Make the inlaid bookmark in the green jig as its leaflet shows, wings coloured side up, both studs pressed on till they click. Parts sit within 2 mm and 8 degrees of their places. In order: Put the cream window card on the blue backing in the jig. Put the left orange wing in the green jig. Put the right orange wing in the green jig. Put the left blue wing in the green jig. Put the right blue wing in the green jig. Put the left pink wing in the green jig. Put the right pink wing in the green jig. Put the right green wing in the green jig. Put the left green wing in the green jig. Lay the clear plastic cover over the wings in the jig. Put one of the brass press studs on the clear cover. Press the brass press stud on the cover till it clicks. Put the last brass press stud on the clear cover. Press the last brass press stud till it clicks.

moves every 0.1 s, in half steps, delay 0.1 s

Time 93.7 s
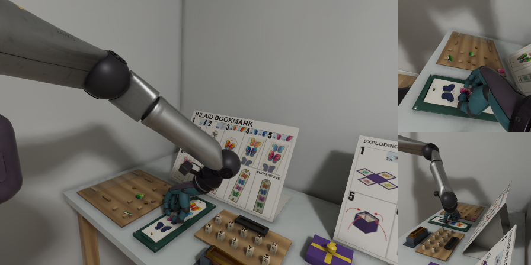C516 R484603391470591471438504578008t518529607i519560606m507544568r490541560l478540555e451503372

Ri499503502
Ri499503502
Ri499504502
Ri499504502
Ri499504503
hold
Ri498504503
hold
R498502499
R498496499i498505502
R498488499i498505503
R498472499
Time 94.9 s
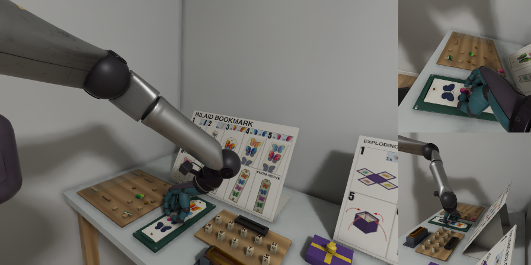C516 R484603390470591471438505578008t518530606i518562608m507544568r490541560l478540555e451503372

R498460499
R501458498i499501499m500500501r500500501
R501466496i501498498m500500503r500500502l500499502
R501478498m500500505r500499503l501498503
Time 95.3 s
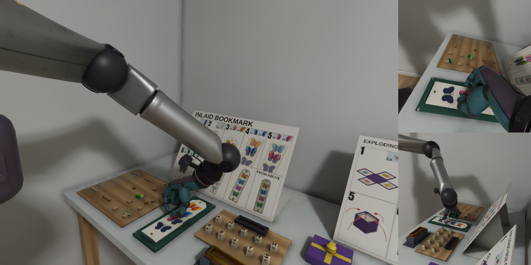C516 R484598391471591471438505578011t518530606i517567610m507544568r490541561l478540555e450499373

Rm500500505r500499503
Ri500499499r500499503l500500502
Rr500500502l500500502
Rr500500502
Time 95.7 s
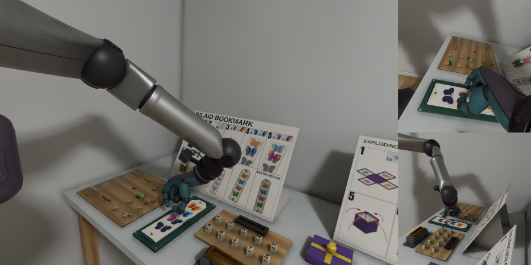C516 R484595391471591471438505578009t518530606i518565608m507544573r490540565l479539558e449498373

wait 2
Rt500497504i499504506
Rt500486514i497516515
Rt501474518i497531516
Rt499466512i499534508m500500501
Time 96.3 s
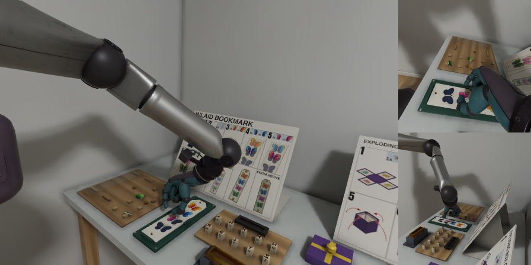C516 R484595391471591471438505578023t518521616i515576620m507544574r490540566l479539559e449498373

Rt499472503
Rt497484498i501510498
hold
hold
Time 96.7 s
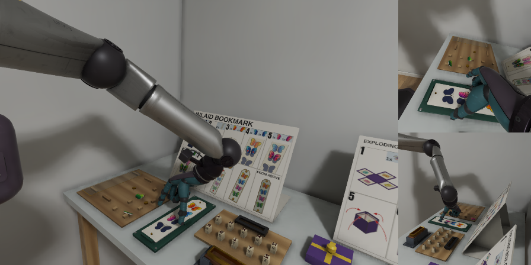C516 R484595391471591471438505578070t516489623i515605624m507544574r490540566l479539559e449498373

hold
Rt500499500
hold
Rt500511502i500490502
R500496500500502500500t500518502i500481502
R498494506501508498500i500483502
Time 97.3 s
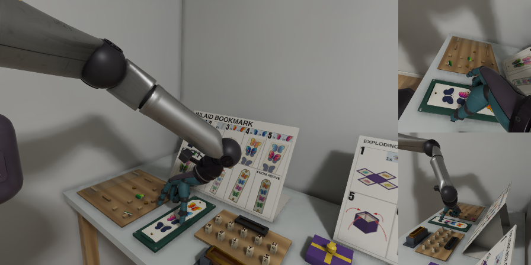C516 R484595391471591471438505578063t515493624i515600625m507544574r490540566l479539559e449497373

R497492516500518494500t500511500i500487500
R496490526499528491500t500511500i500488500
R496492534498538487500t500513500i500489500
R494494540498544485500t500511500i500488500
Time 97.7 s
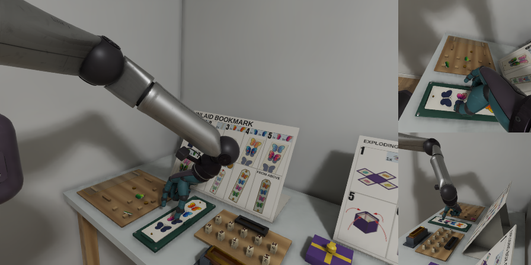C516 R484594394470592473446507584036t515511625i515580625m507544574r490540566l479539559e446494374

R493496544498546485500t500509500i500488500
R493498544497548482500t500509500i500495500
R492498546496550484500t500505500i500498500e443478508
R492498546497550482500t500504499i500494499m500500499r500500499l500501499
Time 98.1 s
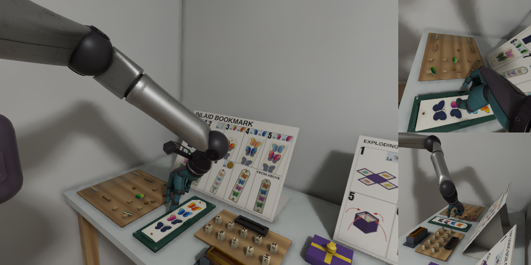C516 R483594401472594479470512595018t515523625i515569626m507544574r490540566l479539559e438490376

R492498546499550483500t500504500i500497500m499500500r500501500l500501500
R492496546499548483500t500505499i500496499m500500499r500500499
R492498546499548483500t500502500i500501500m500500501r500500501
R492498546497548482500
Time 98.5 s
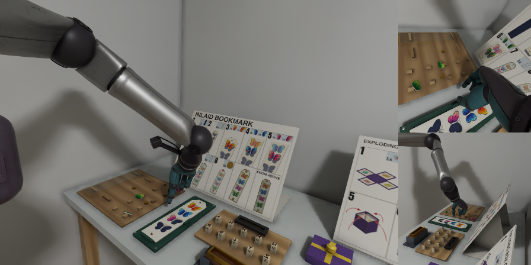C516 R482594408475596484494515599012t515527624i515565625m506544574r490541566l478540559e431487376

R492498546497550482500
R492496548497550482500l501499500e437492495
R492498546499550483500
R494498546499548483500
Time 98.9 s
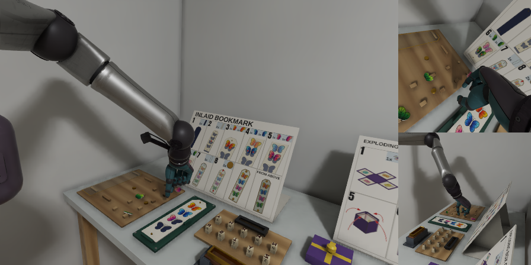C516 R480594417481598489526516595012t515528624i515566625m506544575r490540566l479539559e420484376

R494498546499548483500
R492498546497548482500
R490500545496546484500e464492493
R494500540498542485500
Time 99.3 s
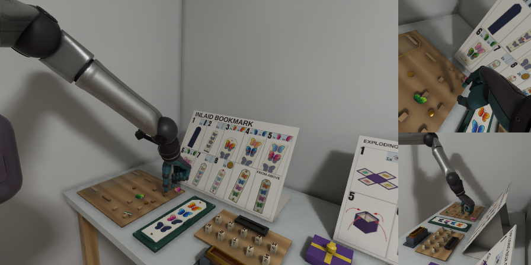C516 R480594424487599491551514585012t515528624i515566625m506544575r490540566l479539559e413482375

R496502532500532487500
R498502520500520492500
R499502510501510496500
hold
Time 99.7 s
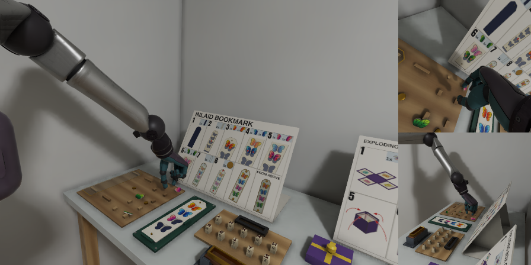C516 R479595429492599492565511575012t515528624i515566625m506544575r490540566l479539559e411483374

R501500498501502498500
hold
R501498498
hold
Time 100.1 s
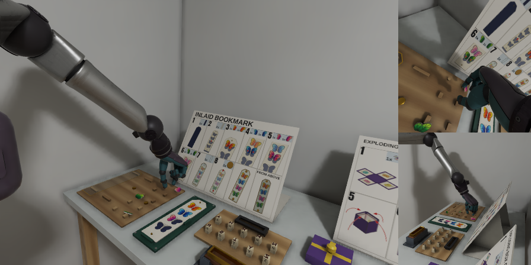C516 R479595430493599493567510574012t515528624i515566625m506544575r490540566l479539559e410483374

hold
R504506495
R504512493499502502500
R504516493
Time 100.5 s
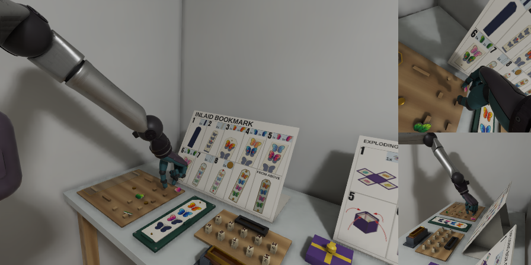C516 R479596430493599493567510574012t515528624i515566625m506544575r490540566l479539559e411483374

R504514495
R508508494500500500500
R514504494
R519502491
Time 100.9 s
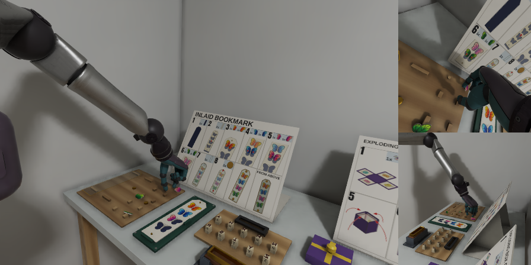C516 R480597429493599492567511573012t515528624i515566625m506544575r490540566l479539559e412485375

R521502492
R517498491
R512492493i499501501
R507490496i499502501
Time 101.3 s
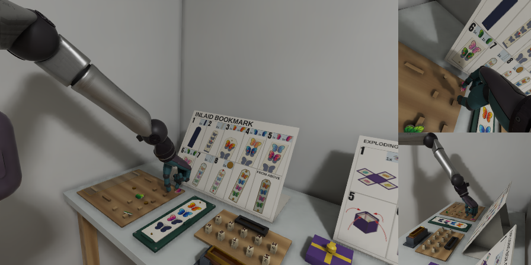C516 R482598428493599492567511573012t515528624i516566625m506544575r490540566l479539559e413485375

R506488502503500497500
R512494508508498494500
R519500514512498489500i500499500
R523504515512498489500
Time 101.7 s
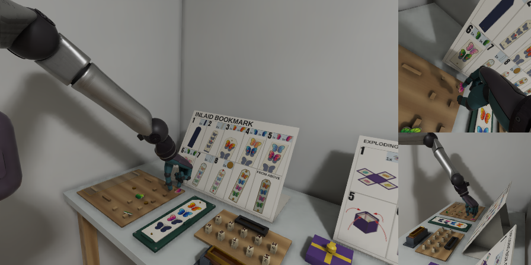C516 R484596429495600495567507574013t515528624i515567626m506544575r490540566l479539559e413485375

R521506515511500491500
R514504509508500494500
R507502504
hold
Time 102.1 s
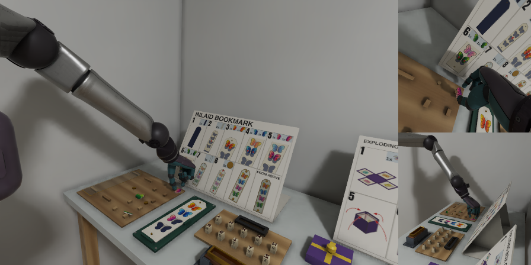C516 R487597432500600500567500574012t515528624i515566626m506544575r490540566l479539559e412489374

hold
hold
R499502496500490500500
R495504494500480500500
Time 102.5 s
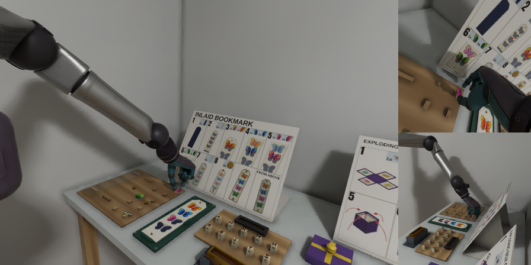C516 R487597432500600500566500575012t515528624i515566626m506544575r490540566l479539559e412490374

R495510494500480500500
R497512497
R499514498
R501510498
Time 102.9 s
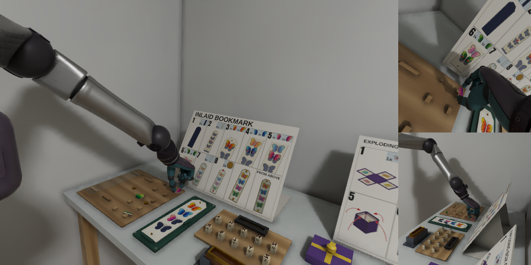C516 R486599432500600500560500580012t515528624i515566626m506544575r490540566l479539559e411494374

R501506498
hold
hold
Rt500505500i501493500
hold
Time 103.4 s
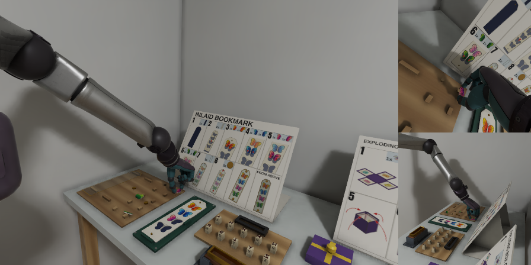C516 R486600432500600500559500580012t515528624i515566626m506544575r490540566l479539559e411495374

Ri500498499
Rt500505500
Rt500505500
Rt500505500m500500499
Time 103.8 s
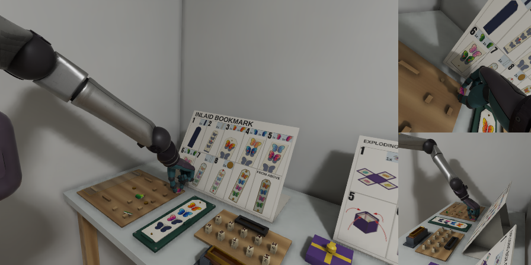C516 R486600432500600500559500580008t515532625i515566626m506544575r490540566l479539559e411495374

Rt500503499i501495499
Rt500506498i501493499m500500497r500500497l500501498
Rm500500497l500500497
Rm500500497r500500497
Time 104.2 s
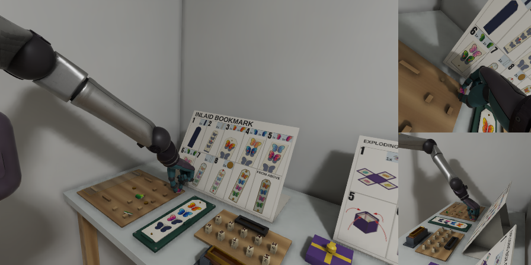C516 R486600432500600500559500580004t515534624i516562625m507544573r490540565l479539558e411495374

R501500496m500500497r500500497l500500498
R501494496m500500497r500500497l500501498e492504498
R501480496m500500497e490492499
R501460496
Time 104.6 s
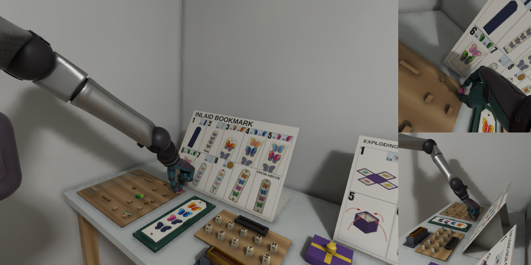C516 R486600432500600500560500580004t515534624i516562625m507544569r490540561l479540555e411495373

R501454498m500500498r500501498l500501499
R502464499
hold
hold
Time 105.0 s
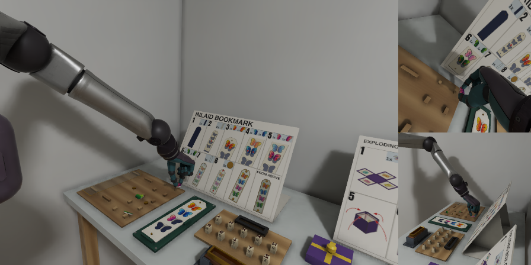C516 R486594432500600500559500580004t515534624i515562626m507544567r490541559l478541554e409490374

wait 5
R503498497
hold
hold
R502498494500494500500
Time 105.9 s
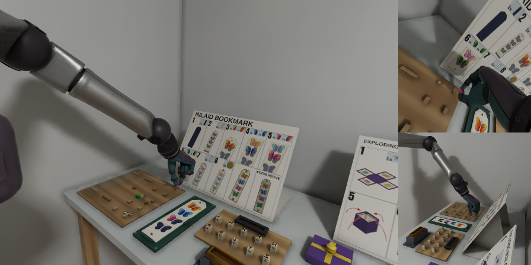C516 R486593432500600500559500580004t515534624i515562626m507544567r490541559l478541554e409490374

R501498490500488500500
R501500482499476502500
R503500478499466504500
R504498472496456505500e516528501
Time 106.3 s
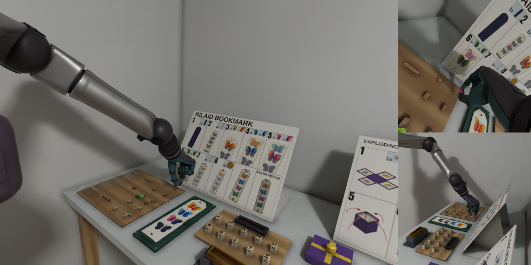C516 R486593430499600500553501585004t515534624i515562626m507544567r490541559l478541554e409491374

R505498470496452505500
R504498468496448505500
R504498468498448508500
R504498466498448508500
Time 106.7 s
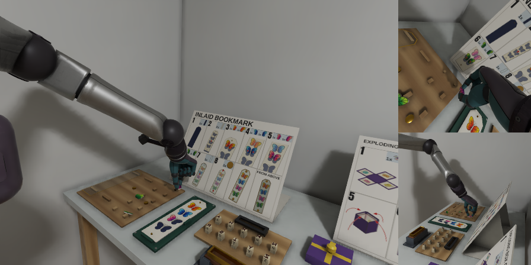C516 R487593425497600497526504597004t515534624i515562626m507544567r490541559l478541554e413496374

R504500466498448508500e543522503
R502500465496448507500e543520503
R502500465496448505500e541518502
R504498468496448505500e547518502
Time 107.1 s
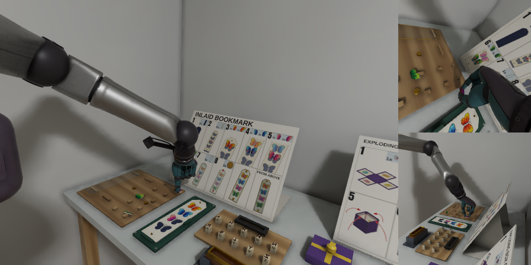C516 R487593420495600493497507600004t515534624i515562626m507544567r490541559l478541554e420498375

R504498468496448507500e544516501
R504498468496448507500e548518500
R502500467496448507500e544516499
R504498466496450507500e545518497
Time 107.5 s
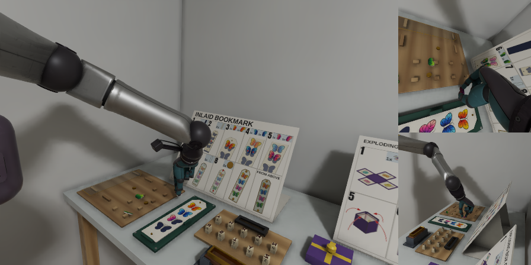C516 R487594416495599490472508596004t515534624i515562626m507544567r490541559l478541554e425500375

R504498466496448507500
R502500467496448507500
R502500467496448507500
R502500467496450507500
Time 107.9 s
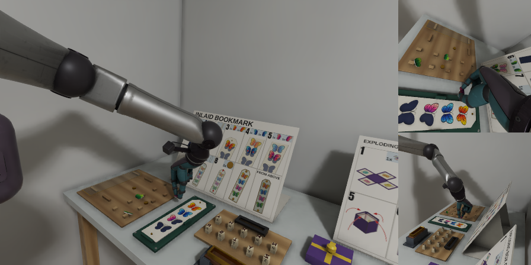C516 R488593411495599486446509584004t515534624i515562626m507544567r490541559l478541554e431503374

R504498468496450505500
R502498467498448506500
R502498467498448506500
R502500467496448507500
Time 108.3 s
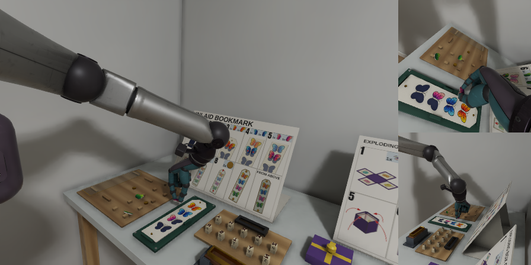C516 R488593406496598483424508565004t515534624i515562626m507544567r490541559l478541554e437505373

R502500467496448507500
R502500467496448507500e522524490
R502498467496450505500e517526491
R502498467496450505500
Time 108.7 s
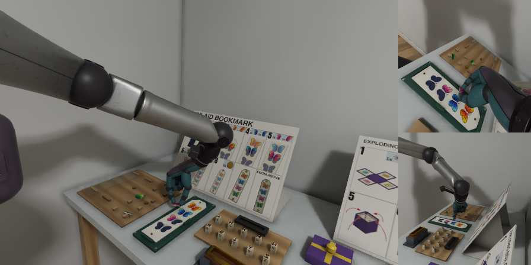C516 R488594401498598480409506541004t515534624i515562626m507544567r490541559l478541554e441508372

R500500466496448505500
R502500467496448507500
R500500466496448507500e511502497
R502498467494448506500e512488502
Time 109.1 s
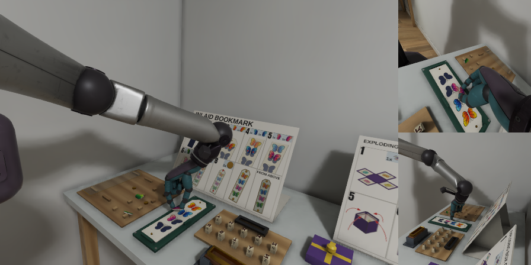C516 R489594396501598478401504513004t515534624i515562626m507544567r490541559l478541554e442512371

R500498466496450505500e508476509
R501498469496450505500e504480507
R501502471496452505500e497492503
R499510475497460503500
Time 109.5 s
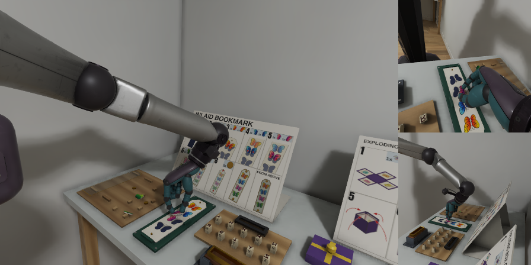C516 R489594391505597477401501486004t515534624i515562626m507544567r490541559l478541554e443509372

R500518481497472503500
R500520487498484501500
R500518492
hold
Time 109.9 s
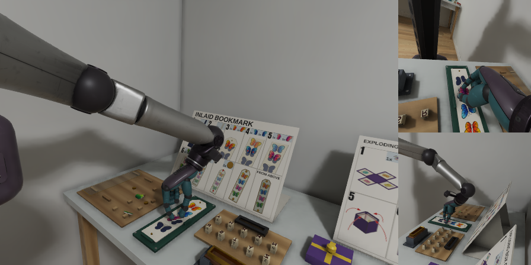C516 R489597388507597476405499470004t515534624i515562626m507544567r490541559l478541554e443511371

R501506498
R501502498
hold
hold
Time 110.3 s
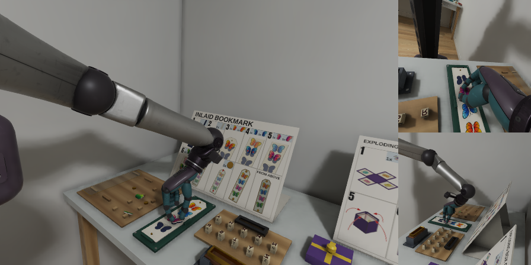C516 R489598388507597476405499470004t515534624i515562626m507544567r490541559l478541554e443512371

R499502498
R498506499498502499500
R498506501
R499504504r500501500
Rt501503499i501497499m500500501r500500501l501499501
